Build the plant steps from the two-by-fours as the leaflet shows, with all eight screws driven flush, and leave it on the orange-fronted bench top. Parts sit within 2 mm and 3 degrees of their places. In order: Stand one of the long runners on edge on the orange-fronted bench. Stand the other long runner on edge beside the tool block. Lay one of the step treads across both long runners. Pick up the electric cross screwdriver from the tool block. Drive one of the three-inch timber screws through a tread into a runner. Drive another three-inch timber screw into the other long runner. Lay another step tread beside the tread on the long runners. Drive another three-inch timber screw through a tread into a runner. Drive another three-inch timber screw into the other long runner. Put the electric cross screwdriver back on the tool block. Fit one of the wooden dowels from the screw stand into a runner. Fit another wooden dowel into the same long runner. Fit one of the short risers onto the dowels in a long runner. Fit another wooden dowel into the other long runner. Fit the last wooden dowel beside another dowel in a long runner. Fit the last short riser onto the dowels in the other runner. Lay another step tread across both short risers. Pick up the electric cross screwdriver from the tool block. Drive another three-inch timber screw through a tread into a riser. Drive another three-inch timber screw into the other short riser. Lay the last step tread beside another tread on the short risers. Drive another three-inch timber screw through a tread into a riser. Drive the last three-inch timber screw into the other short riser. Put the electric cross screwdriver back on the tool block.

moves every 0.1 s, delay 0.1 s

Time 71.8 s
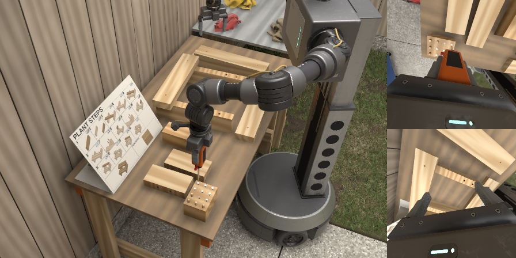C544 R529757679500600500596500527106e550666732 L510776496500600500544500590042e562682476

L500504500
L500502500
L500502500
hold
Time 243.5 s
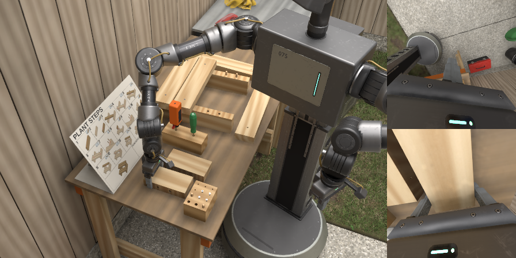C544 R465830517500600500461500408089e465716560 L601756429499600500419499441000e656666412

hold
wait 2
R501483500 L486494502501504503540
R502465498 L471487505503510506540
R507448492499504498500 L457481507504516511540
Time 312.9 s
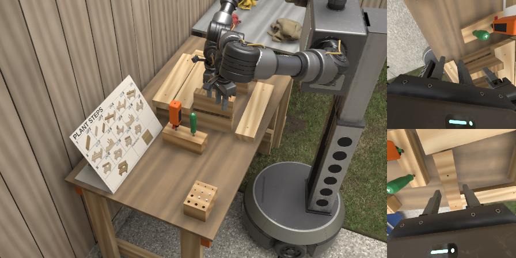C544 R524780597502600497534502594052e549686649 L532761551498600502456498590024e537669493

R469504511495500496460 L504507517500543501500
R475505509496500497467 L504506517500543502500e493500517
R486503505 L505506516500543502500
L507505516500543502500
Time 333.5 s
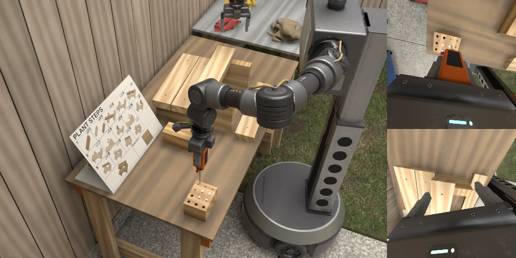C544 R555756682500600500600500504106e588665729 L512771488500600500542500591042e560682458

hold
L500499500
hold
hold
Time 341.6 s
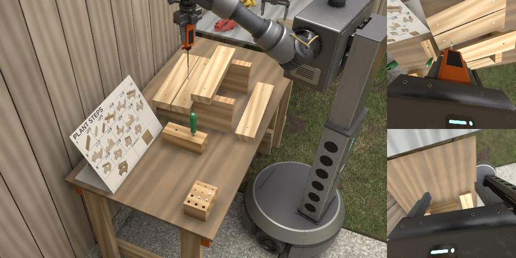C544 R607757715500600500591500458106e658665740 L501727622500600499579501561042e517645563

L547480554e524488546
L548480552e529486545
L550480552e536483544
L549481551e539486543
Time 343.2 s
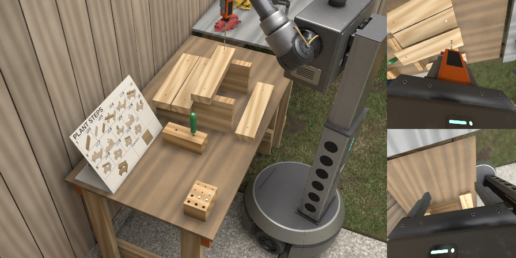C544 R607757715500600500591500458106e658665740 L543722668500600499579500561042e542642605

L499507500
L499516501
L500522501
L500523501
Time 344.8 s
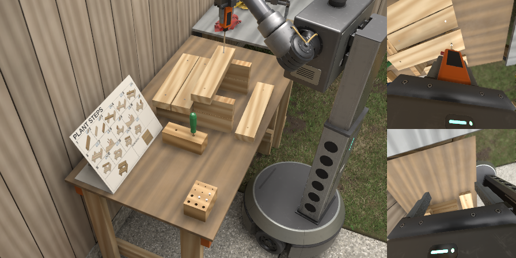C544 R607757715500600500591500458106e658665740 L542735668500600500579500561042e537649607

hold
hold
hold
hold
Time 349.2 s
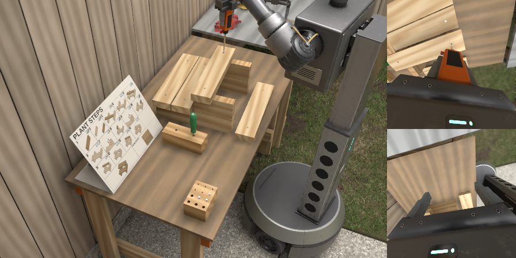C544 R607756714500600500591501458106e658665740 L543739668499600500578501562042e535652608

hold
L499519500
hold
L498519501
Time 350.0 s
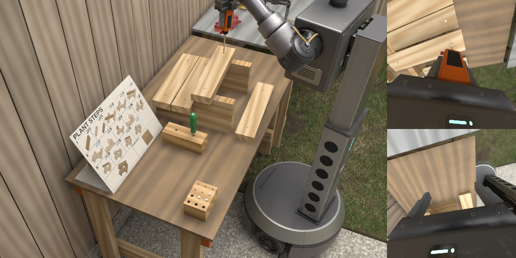C544 R607756714500600500591501458106e658665740 L543739668499600500578501563042e535652608

hold
hold
L499519500
L499519500
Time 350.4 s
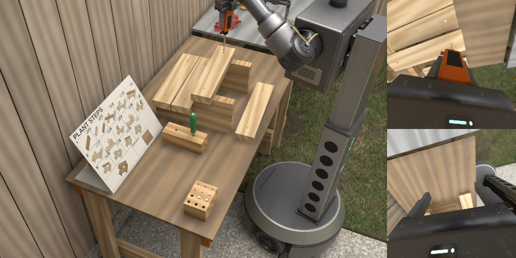C544 R607756714500600500591501458106e658665740 L543740668499600500578501563042e535652608

hold
L498519501
L498519501
L498520501
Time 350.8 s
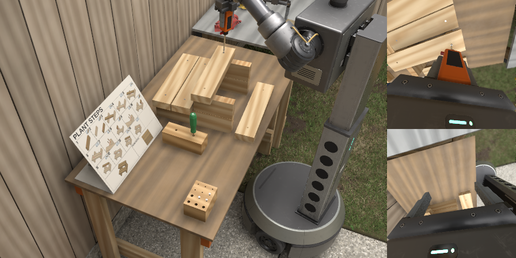C544 R607756714500600500591501458106e658665740 L543740668499600500578501563042e535653608

hold
hold
hold
hold
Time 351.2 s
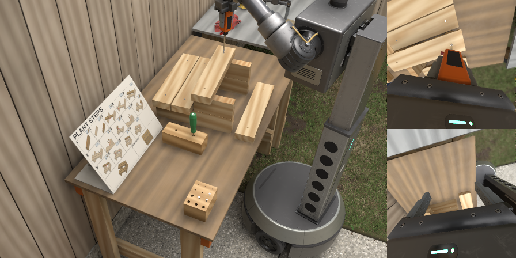C544 R607756714499600500591501458106e658665740 L543740668499600500578501563042e535653608

L499519500
L499519500
hold
L498519501
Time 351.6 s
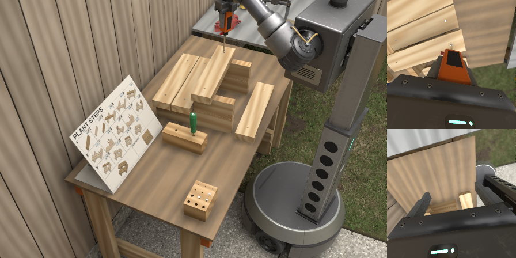C544 R607756714500600500591501458106e658665740 L543741668499600500578501563042e535653608

L498519501
hold
L499519500
L499519500
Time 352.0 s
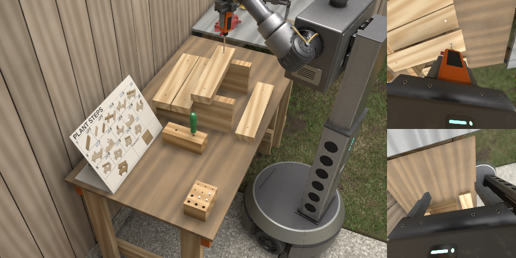C544 R607756714500600500591501458106e658665740 L543741668499600500578501563042e535653609

hold
L498519501
L498519501
hold
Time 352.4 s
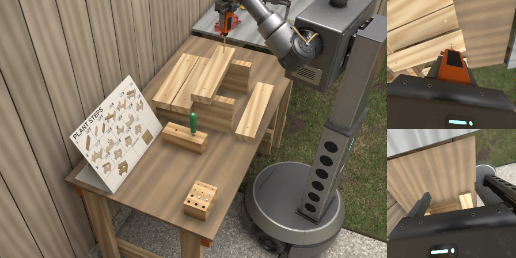C544 R607756714500600500591501458106e658665740 L543741668499600500578501563042e534654608

L499519500
L499519500
hold
hold
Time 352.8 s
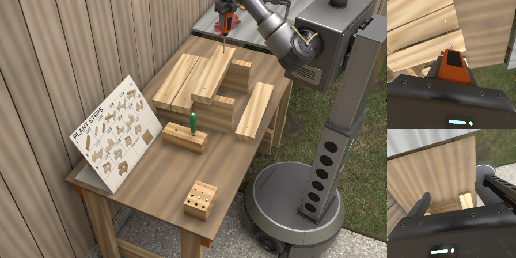C544 R607756714500600500591501458106e658665740 L543742668499600500578501563042e534654609

hold
hold
hold
L499518501
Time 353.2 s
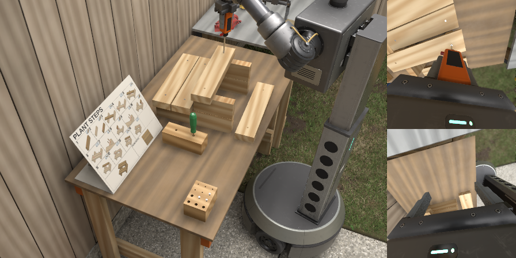C544 R607756714500600500591501458106e658665740 L543742668499600500578501563042e534654609

L499519501
hold
hold
hold
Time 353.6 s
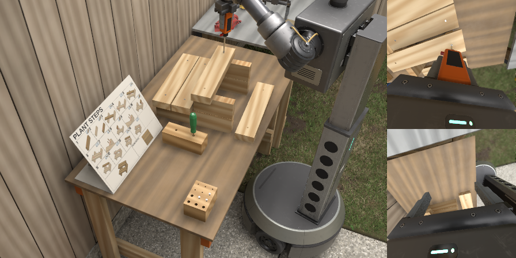C544 R607756714500600500591501458106e658665740 L543742668499600500577501563042e534654609

L498519500
hold
hold
hold
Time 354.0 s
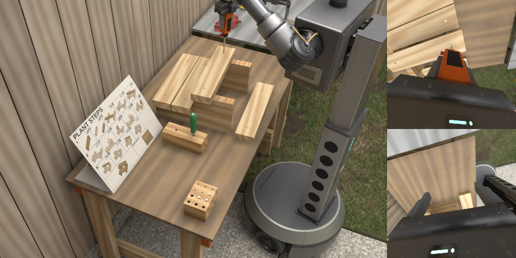C544 R607756714500600500591501458106e658665740 L543743668499600500577500563042e534654609

L499519501
hold
L499519501
hold
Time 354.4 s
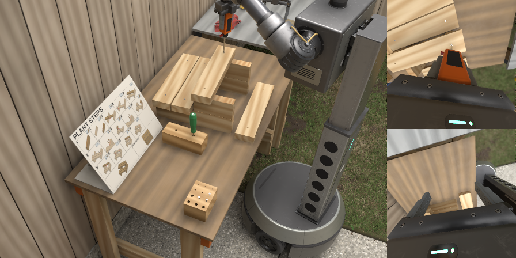C544 R607756714500600500591501458106e658665740 L543743668499600500577501563042e534655609

L499519500
L498519500
L498520500
hold
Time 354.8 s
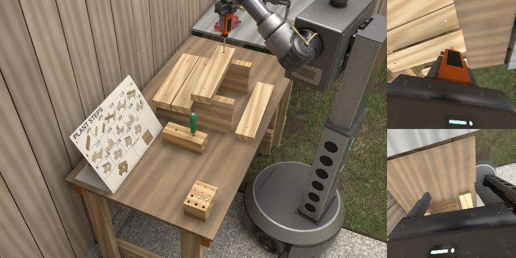C544 R607756714500600500591501458106e658665740 L543743668499600500577501563042e534655609

hold
hold
L499519501
L499519501
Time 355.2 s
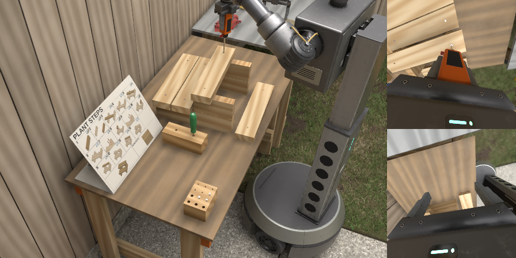C544 R607756714500600500591501458106e658665740 L543743668499600500577500563042e534655609

hold
L499520500
hold
hold
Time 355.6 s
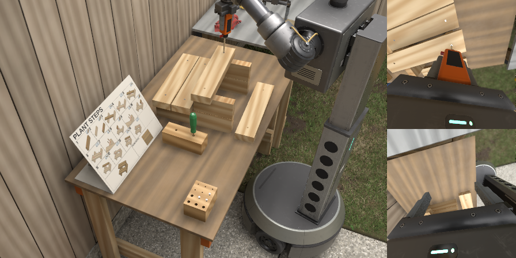C544 R607756714500600500591501458106e658665740 L543744668499600500577501564042e534655609

hold
hold
L498519501
hold
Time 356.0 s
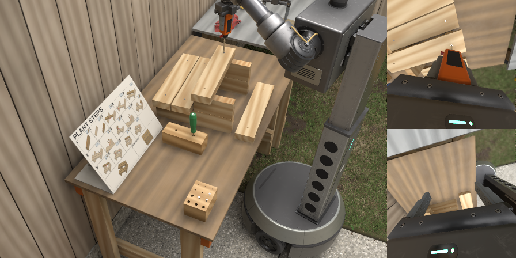C544 R607756714500600500591501458106e658665740 L543744668499600500577501564042e534655609

L499519500
L499519500
L499520500
hold
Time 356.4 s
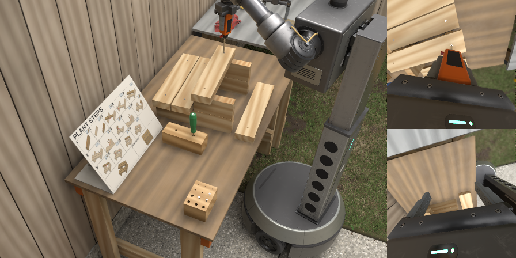C544 R607756714499600500591501458106e658665740 L543744668499600500577501564042e534655609

hold
hold
hold
L498519501
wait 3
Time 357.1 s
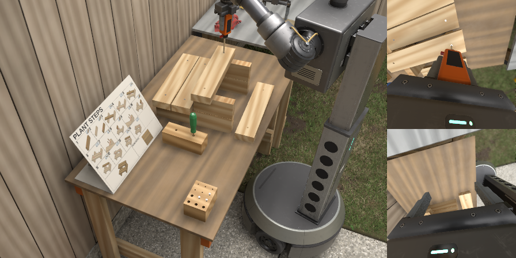C544 R607756714500600500591501458106e658665740 L543744668500600500577500564042e534655609

L499505500
L499491500
L499480500
L500473500
L502478499
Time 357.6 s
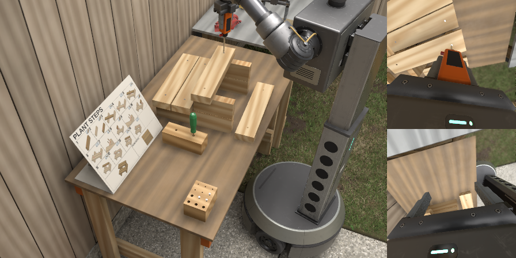C544 R606757715500600500591500458106e658665740 L542742668500600499579500561042e534653608

hold
hold
hold
hold
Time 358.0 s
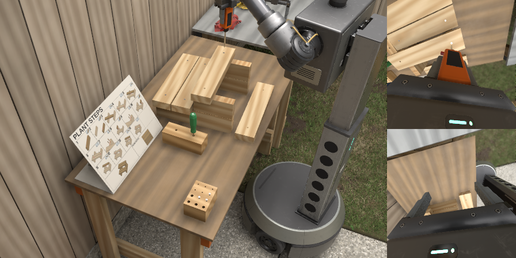C544 R607756714500600500591500458106e658665740 L543736668500600499579500561042e536650607

hold
hold
L502498498
hold
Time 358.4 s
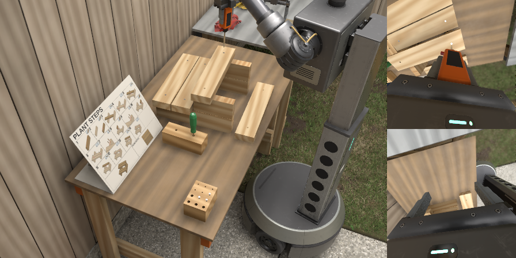C544 R607756715500600500591500458106e658665740 L542736668500600499579500561042e536650607

hold
hold
hold
hold
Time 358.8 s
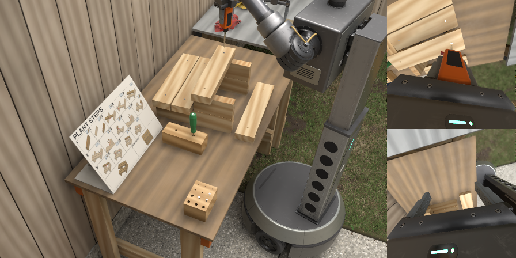C544 R607757715500600500591500458106e658665740 L543736668500600499579500561042e536650607

B500500503
B500500514
B500500530
R498500499 L498500498 B500500545
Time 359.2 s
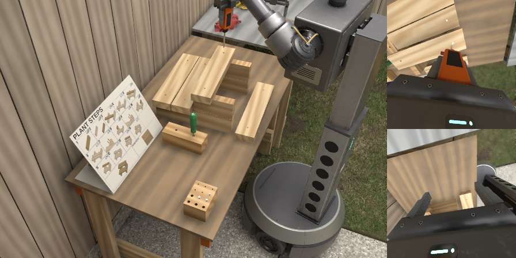C544 R604757714500600500592500460106e656665741 L541736666500600499578501563042e536650606

B500500556
R498499497 B500500566
L500499498 B500500572
R500500499 B500500574
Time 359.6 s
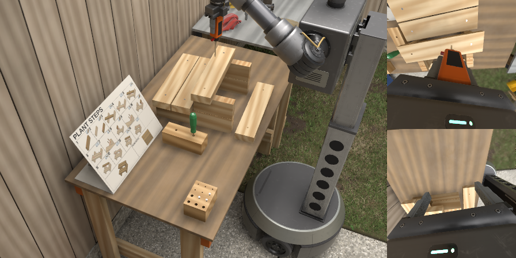C544 R583757704500600500597500477106e632665740 L529736645500600499566500575042e535650588

B500500570
B500500566
R501500500 B500500556
B500500545
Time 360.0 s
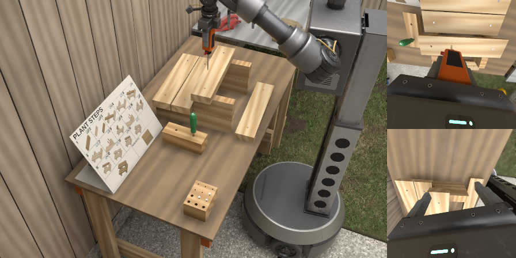C544 R561757688500600500600500497106e601665733 L521736620501600500549500587042e538650564

R502500501 B500500531
B500500515
R502500503 L501498503
hold
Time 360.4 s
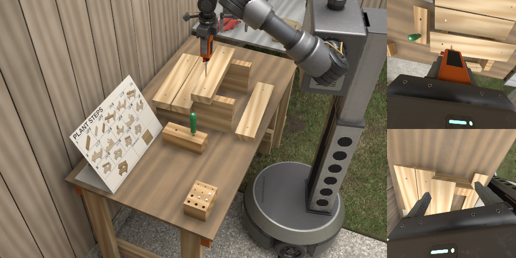C544 R554757681500600500600500505106e587665728 L519736610501600500542500591042e541650553

hold
hold
hold
hold
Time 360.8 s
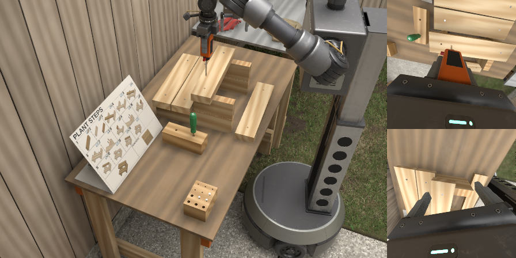C544 R555757682500600500600500504106e588665729 L519736611500600499542500591042e541650554

hold
R501500500
hold
hold
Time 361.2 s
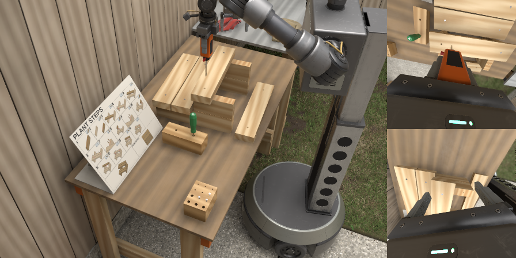C544 R555757682500600500600500504106e588665729 L519736611500600499542500591042e541650554

L501492485
L501487468
L501492447
L502504434
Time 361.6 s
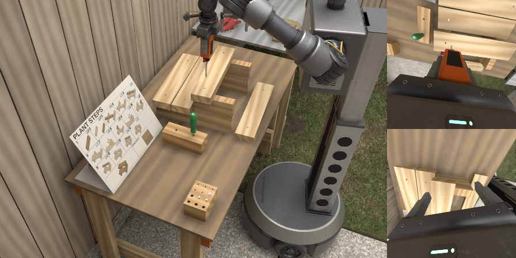C544 R555757682500600500600500504106e588665728 L519733604500600500542500591042e541648549

L502513426
L501517425e499506432
L502518426e504507433
L502517427e508509435
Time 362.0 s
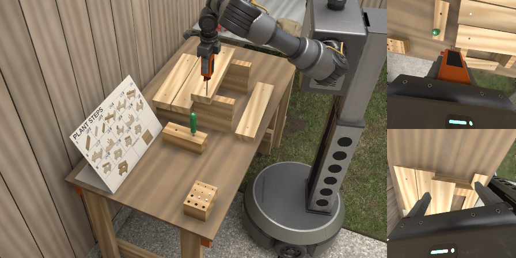C544 R554757682500600500600500504106e588665729 L519739576500600500542500591042e539649523

L503517427e511512436
L502517426e515515437
L502518426e519517438
L502517426e523519440
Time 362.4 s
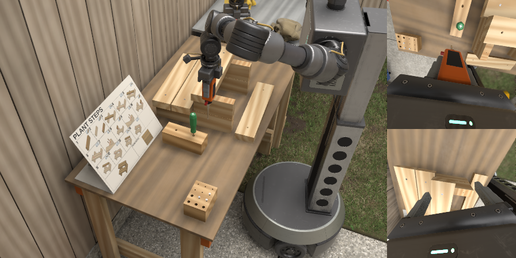C544 R555757682500600500600500504106e588665729 L520746548500600500542500591042e543654498

L502517427e526520443
L502517427e529522446
L502517427e531523450
L502517427e533524454
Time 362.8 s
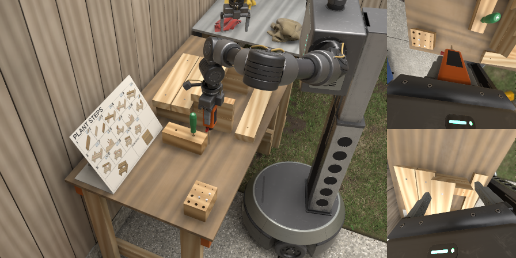C544 R555757682500600500600500504106e588665729 L520753519501600500542500591042e552662475

L501519428e533526458
L501522432e530527465
L500526444e523530472
L500529457e515530480
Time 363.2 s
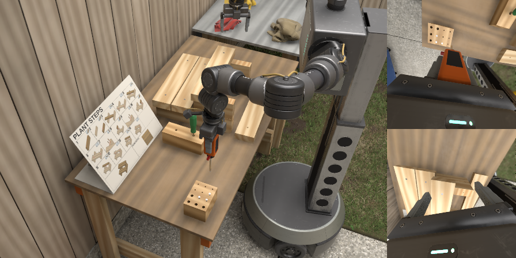C544 R555757682500600500600500504106e588665729 L521762492501600500542499591042e564672458

L500530474
L500528488
L500517497
L499506500
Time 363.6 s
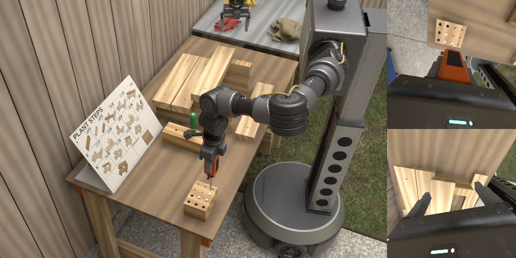C544 R555757682500600500600500504106e588665728 L521774483501600500542500591042e568682453

hold
L500498501
hold
hold
hold
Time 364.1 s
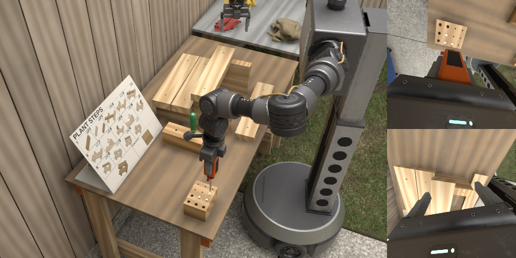C544 R555757682500600500600500504106e588665728 L520774483501600500542500591042e568683453

L499498502
hold
hold
hold
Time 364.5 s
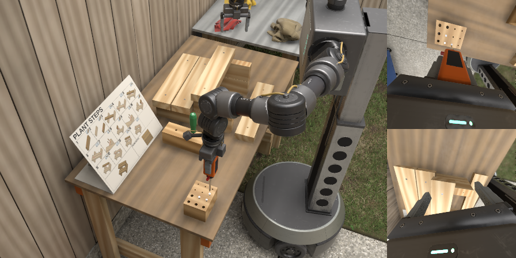C544 R555757682500600500600500504106e588665728 L520774483501600500542500591042e567683453

L501504500e501506498
L501508500e500509498
L501509500e499512498
L500506501
L501504501
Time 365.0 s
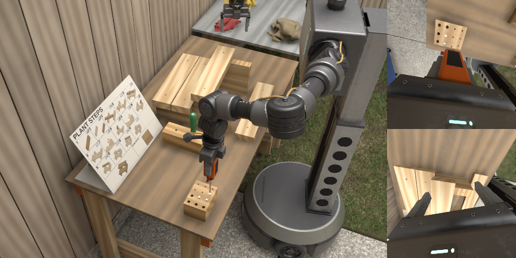C544 R555756682500600500600500504106e588665728 L520777483501600500542500591042e567685453

L500502501
L501502500
L500503499
hold
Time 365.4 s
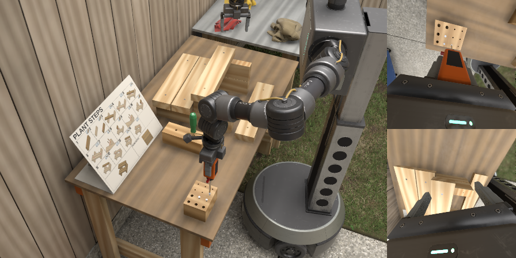C544 R555757682500600500600500504106e588665728 L520777484500600499542500591042e567686452

hold
hold
L501501500
hold
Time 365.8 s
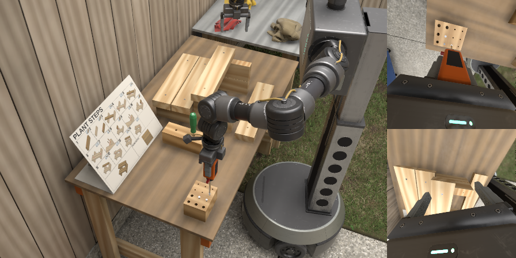C544 R555757682500600500600500504106e588665728 L520778483500600500542500591042e567687452

hold
hold
hold
hold
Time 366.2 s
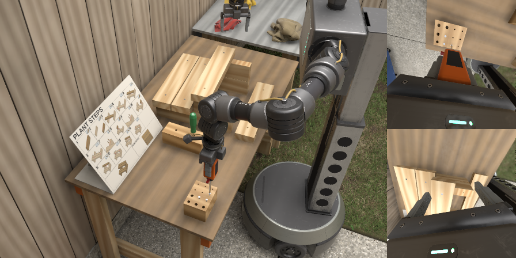C544 R555757682500600500600500504106e588665728 L520778483500600500542500591042e567687452

hold
hold
hold
hold
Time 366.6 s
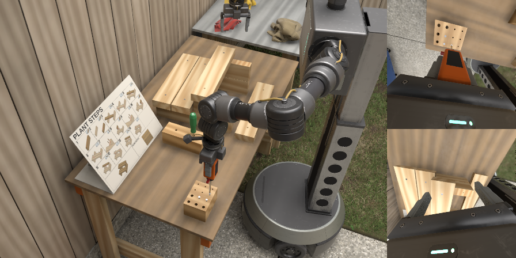C544 R555757682500600500600500504106e588665728 L520778483500600500542500591042e567687452

hold
hold
L500497500
L500492500
